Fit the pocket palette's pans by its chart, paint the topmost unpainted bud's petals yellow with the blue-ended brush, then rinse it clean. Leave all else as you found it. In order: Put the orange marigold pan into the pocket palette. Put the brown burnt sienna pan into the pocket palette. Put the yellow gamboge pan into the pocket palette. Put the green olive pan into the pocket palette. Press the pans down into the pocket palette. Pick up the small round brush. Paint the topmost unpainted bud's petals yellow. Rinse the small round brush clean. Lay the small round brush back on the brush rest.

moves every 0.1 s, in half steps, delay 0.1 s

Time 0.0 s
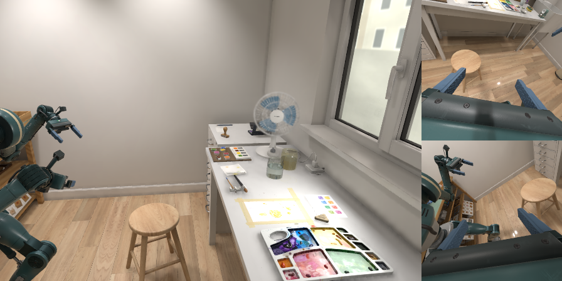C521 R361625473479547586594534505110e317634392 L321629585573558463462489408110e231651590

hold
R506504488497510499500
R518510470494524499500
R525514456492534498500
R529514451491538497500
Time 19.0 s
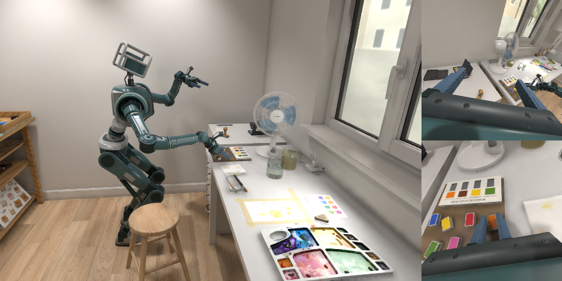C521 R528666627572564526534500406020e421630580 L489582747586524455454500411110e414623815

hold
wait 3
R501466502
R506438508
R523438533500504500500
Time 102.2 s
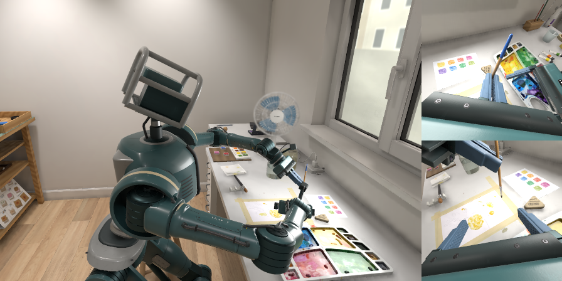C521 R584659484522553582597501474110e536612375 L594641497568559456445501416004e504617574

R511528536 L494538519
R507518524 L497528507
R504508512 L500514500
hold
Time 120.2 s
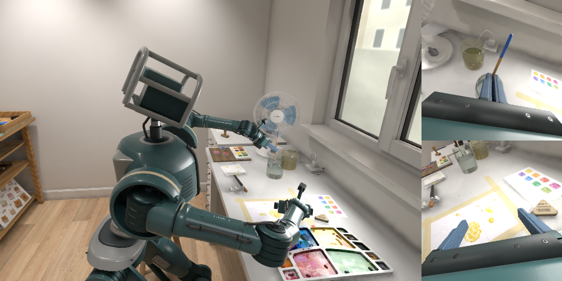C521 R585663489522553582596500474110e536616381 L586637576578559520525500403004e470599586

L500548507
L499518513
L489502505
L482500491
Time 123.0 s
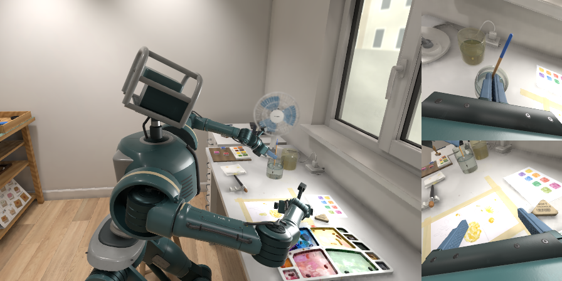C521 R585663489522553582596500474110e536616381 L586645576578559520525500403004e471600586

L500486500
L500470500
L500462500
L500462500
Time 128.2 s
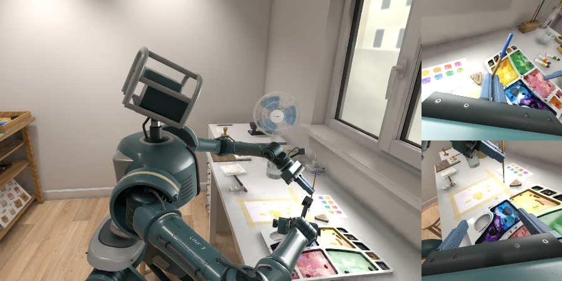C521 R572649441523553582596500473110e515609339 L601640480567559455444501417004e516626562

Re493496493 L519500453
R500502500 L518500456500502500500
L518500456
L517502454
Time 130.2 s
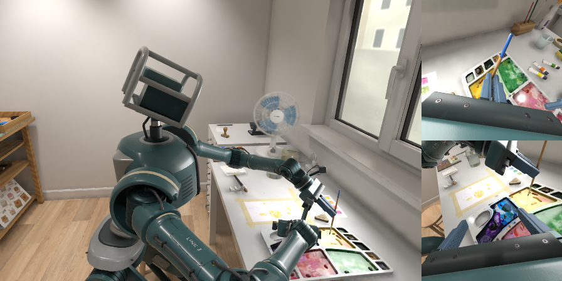C521 R571648439522553582596500474110e513608336 L611646454566559454442501418004e530631539

L500514500
L500512500
L500510500
L499508498
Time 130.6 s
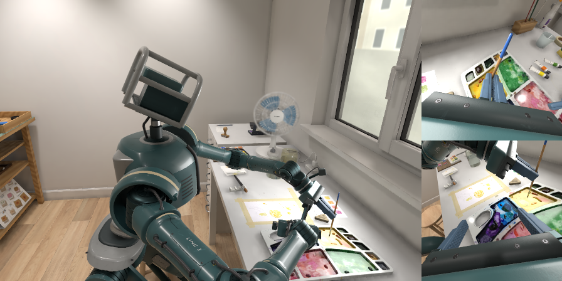C521 R571648439522553582596500474110e513608336 L611649454566559454442501418004e530632539

L494506492
L491506487
L497506495
L507506510499500503500
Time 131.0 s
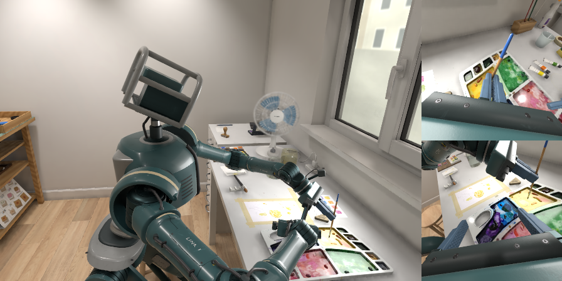C521 R571648439522553582596500474110e513608336 L610649453567558454443501418004e529633538

L514504520
L515504521
L505504507e502492506
L494504492
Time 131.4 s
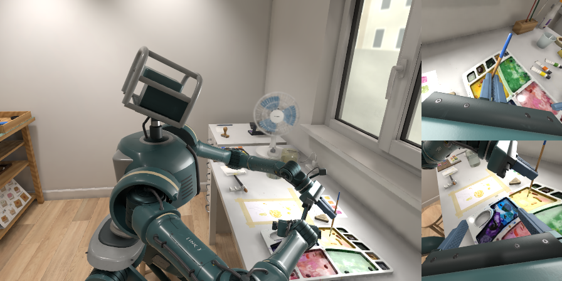C521 R571648439522553582596500474110e513608336 L612649456566558453442500418004e529632540

L486506483
L486506480
L495506493
L506504508
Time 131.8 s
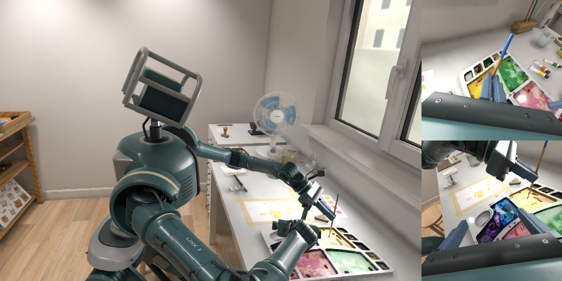C521 R571648439522553582596500474110e513608336 L610649453567558454443501418004e530632539

L512504518
L514504520
L505504507
L494504492
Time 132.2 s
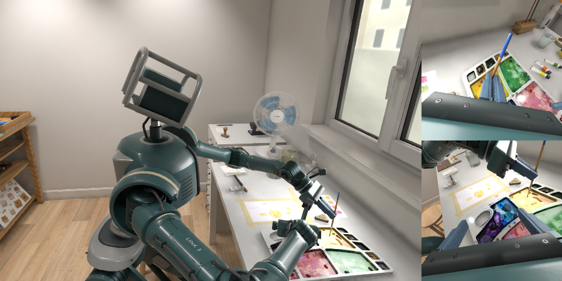C521 R571648439522553582596500474110e513608336 L612649456566558453442500418004e529631540

L488504482
L486506480
L495504493
L506504508
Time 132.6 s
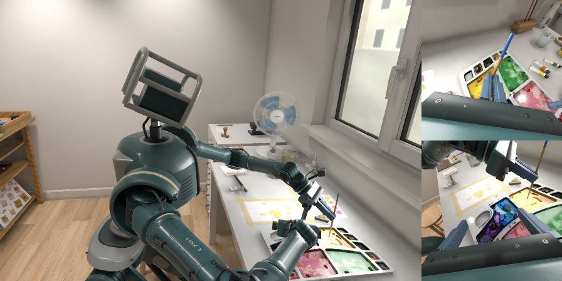C521 R571648439522553582596500474110e513608336 L610649453567558454443501418004e530632539

L512504518
L515504519
L506504505
L495504493
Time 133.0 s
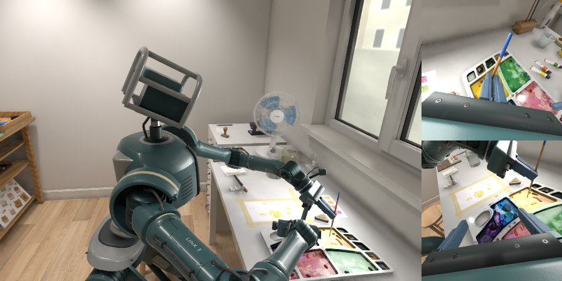C521 R571648439522553582596500474110e513608336 L612649456566558453442500418004e529631540

L491500487
L492494488
L498488497
L502482503
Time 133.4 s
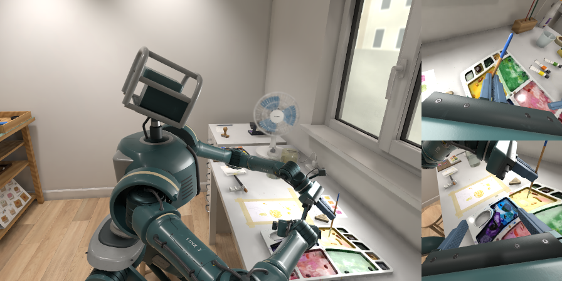C521 R571648439522553582596500474110e513608336 L611648454566559454442500418004e530631539

L502486503
hold
hold
hold
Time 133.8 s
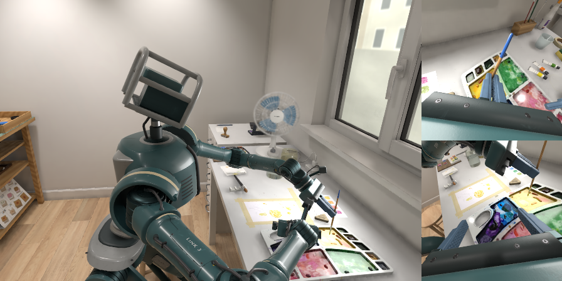C521 R571648439522553582596500474110e513608336 L611646454566559454442500418004e530630539

L500500500
hold
hold
hold
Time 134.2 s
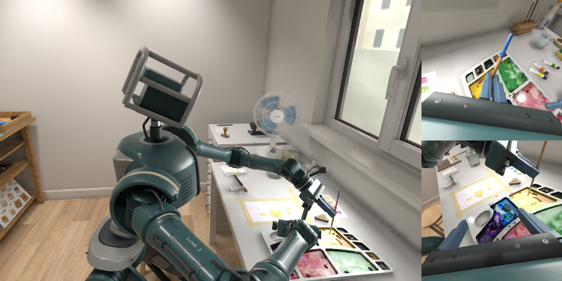C521 R571648439522553582596500474110e513608336 L611646454566559454442500418004e530630539

hold
hold
hold
hold
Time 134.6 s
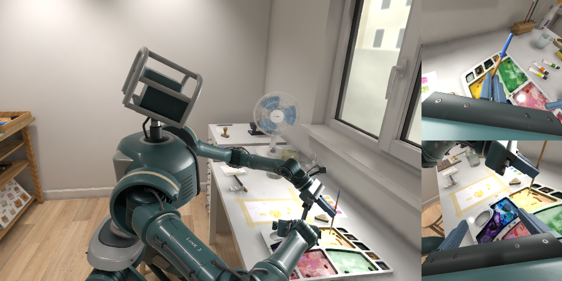C521 R571648439522553582596500474110e513608336 L611646454566559454442500418004e530630539

hold
hold
hold
hold
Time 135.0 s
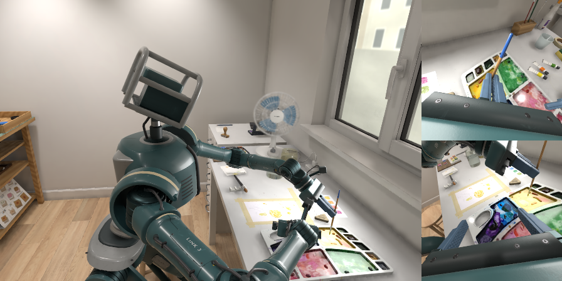C521 R571648439522553582596500474110e513608336 L611646454566559454442500418004e530630539

hold
hold
hold
hold
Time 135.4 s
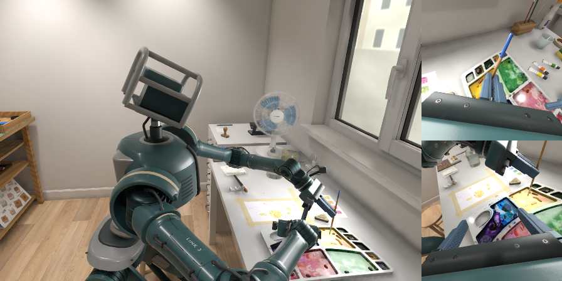C521 R571648439522553582596500474110e513608336 L611646454566559454442500418004e530630539

hold
hold
hold
hold
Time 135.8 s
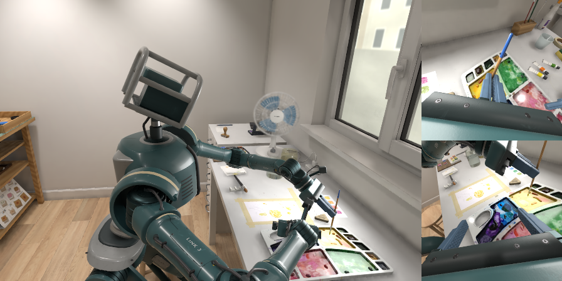C521 R571648439522553582596500474110e513608336 L611646454566559454442500418004e530630539

L500474500
L500448500
L500432500
L500434500
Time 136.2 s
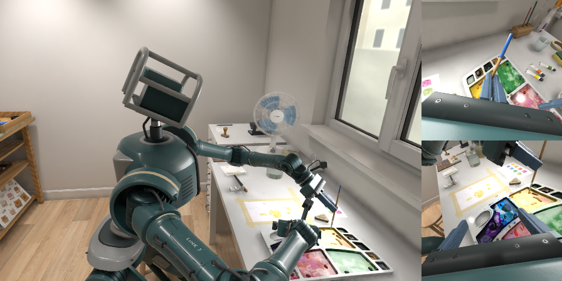C521 R571648439522553582596500474110e513608336 L611640454566559454443500418004e531628539

L499432506
L494438516
L486454539
L478470559500498500500
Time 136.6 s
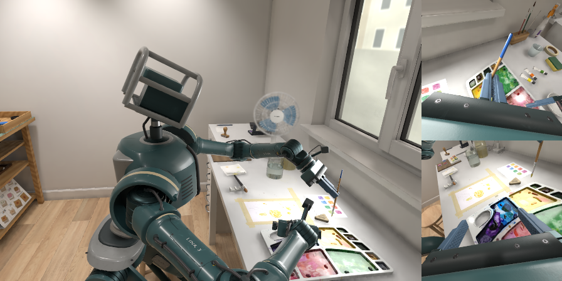C521 R571648439522553582596500474110e513608336 L610627457566559454442500418004e533622540

L471486571
R502500506 L469496575
R510506532 L468500578
R520514564 L470500579500498500500
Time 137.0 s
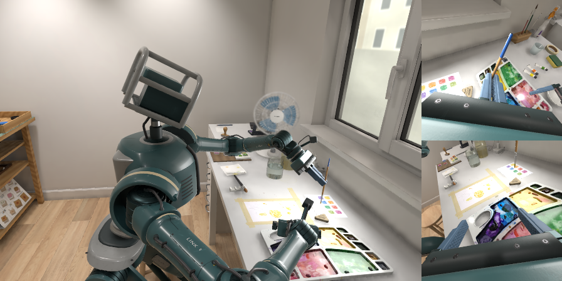C521 R572648440522553582596500474110e513608336 L604624471567559454443500418004e527621551

R524518583 L470500579e446486566
R524516583 L470502576501498502500e446486559
R524514583 L471506574e442488557
R524516583 L473516567
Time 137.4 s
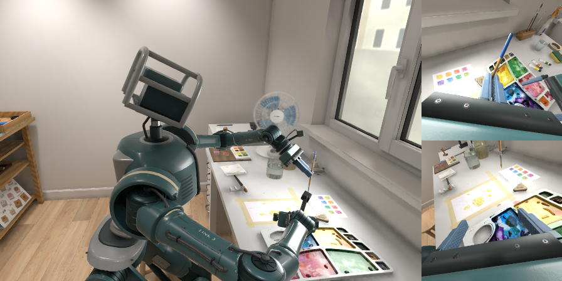C521 R576652456522553582597500474110e523608348 L597624488567559455444501417004e516619564

R524518583 L480534552500498500500
R525516582 L488552535
R523520579 L494564516
R522522575 L499566506
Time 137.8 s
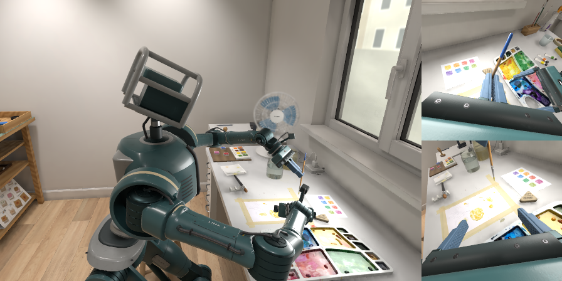C521 R581655474522553582597500474110e532609363 L594632497568559456445500416004e505619572

R518528565 L499564498
R517532556 L500562500
R513528540 L500548500
R508522526 L500534500
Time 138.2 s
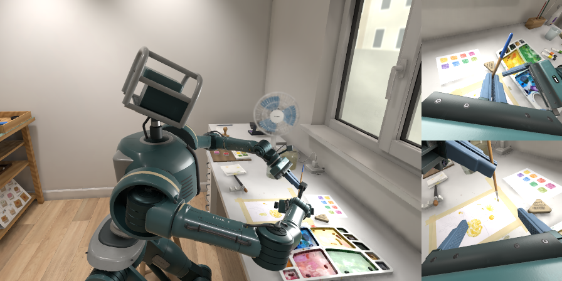C521 R585661487522553582597501474110e536614377 L594645497568559456445500416004e502623573

R504510512 L499516498
hold
L500500500
hold
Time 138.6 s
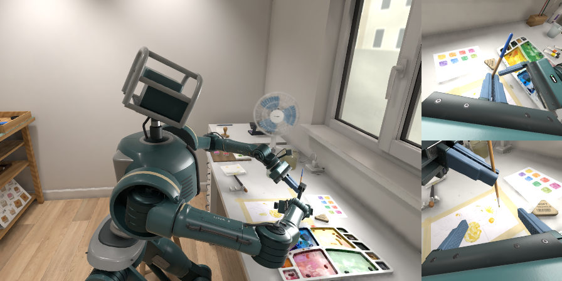C521 R585663489522553582596500474110e536616381 L593648497568559456445500416004e501625573

hold
L500500507
L502502513
L501506512
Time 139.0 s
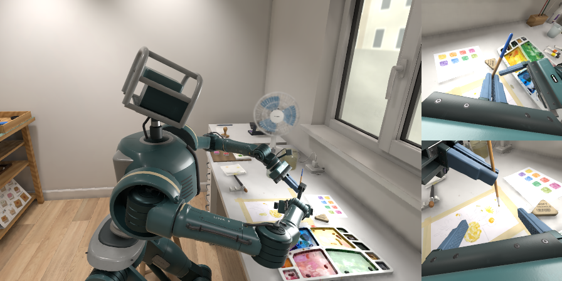C521 R585663489522553582596500474110e536616381 L594648498568559456445501416004e501624573

L501508504
L500508500
L500508500
L500506500
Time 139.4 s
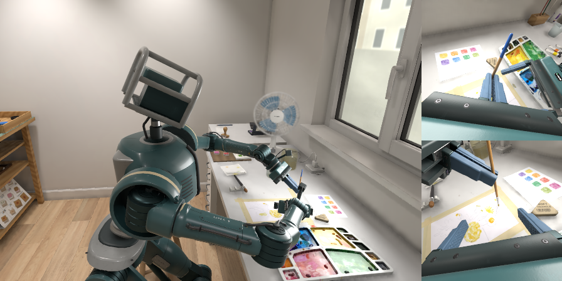C521 R585663489522553582596500474110e536616381 L594650499568559456445500416004e500624574

L500504500
hold
hold
L500500500
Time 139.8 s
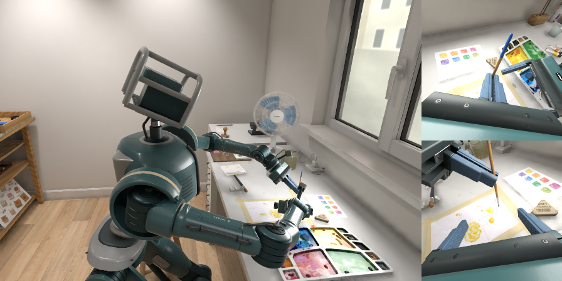C521 R585663489522553582596500474110e536616381 L594650499568559456445501416004e500625574

L498496501
L494498499
L492502498
L493502500
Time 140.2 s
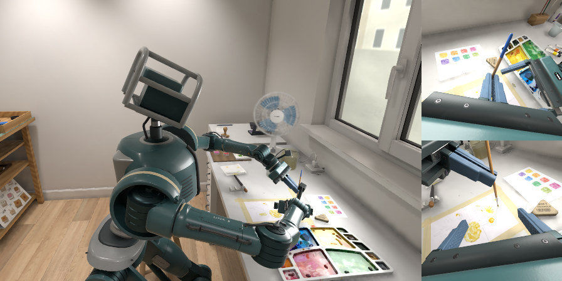C521 R585663489522553582596500474110e536616381 L593650499568559456445500416004e500624574

L495500503
L497500507
hold
L500500500
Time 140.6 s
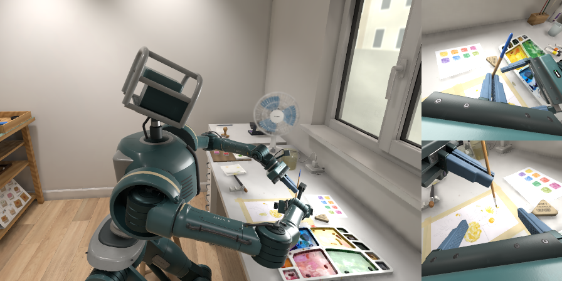C521 R585663489522553582596500474110e536616381 L592650500568559456445501416004e499624575

L502500496
L504500495
L507500495
L504500499
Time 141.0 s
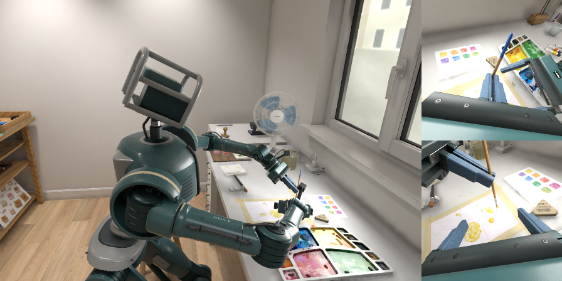C521 R585663489522553582596500474110e536616381 L592650499568559456445500416004e499624574

L503500505
L502500511
hold
L500500500
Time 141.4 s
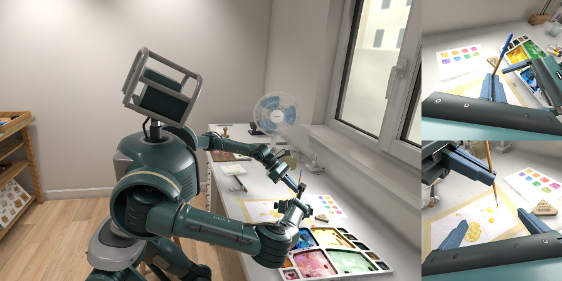C521 R585663489522553582596500474110e536616381 L593650500568559456445500416004e499624574

L498500494
L499500491
L500502490
L504500495
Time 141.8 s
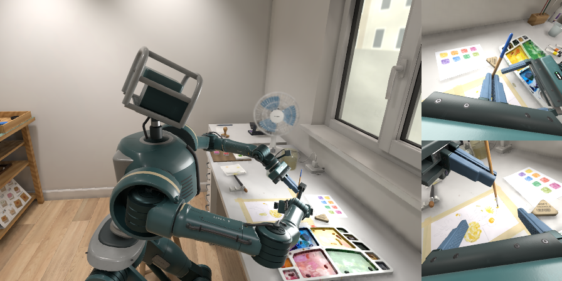C521 R585663489522553582596500474110e536616381 L593650499568559456445500416004e500624574

L507500503
L507500507
hold
L500500500
